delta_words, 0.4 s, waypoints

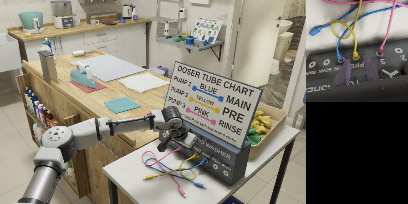R 140 635 828, 35 87 36, -72 0 70, 30. Camera 736, 0 45 89, 100 0 0

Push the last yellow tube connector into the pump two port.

R left 39 up 3 near 10 ccw 33
